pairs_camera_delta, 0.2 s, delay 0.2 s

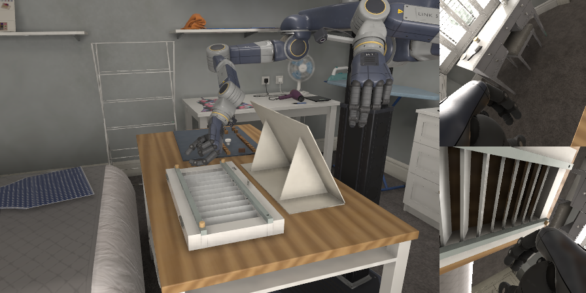R -86 31 996, -86 51 2, 44 75 -49, 23, tips 15 28 124, 24 66 126, 6 66 126, -10 40 66, -22 39 59. L 291 -60 686, 2 95 31, 29 -31 91, 21, tips 14 -29 124, 24 -65 126, 6 -65 125, -10 -40 66, -21 -39 60. Base. Camera 490, -2 -95 -31

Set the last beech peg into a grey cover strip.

R: position x=-61 y=-38 z=+46 rotation rx=-5.5 ry=-12.5 rz=+10.8 grip=+1 thumb thumb_x=+0 thumb_y=+0 thumb_z=+0 index index_x=+0 index_y=+0 index_z=+0 middle middle_x=+0 middle_y=+0 middle_z=+0 ring ring_x=+0 ring_y=+0 ring_z=+0 little little_x=+0 little_y=+0 little_z=+0 | L: position x=+0 y=+0 z=+0 grip=+1 thumb thumb_x=+0 thumb_y=+0 thumb_z=+0 index index_x=+0 index_y=+0 index_z=+0 middle middle_x=+0 middle_y=+0 middle_z=+0 ring ring_x=+0 ring_y=+0 ring_z=-1 little little_x=+0 little_y=+0 little_z=+0 | base forward=+0 left=+0 turn_left=+0.0
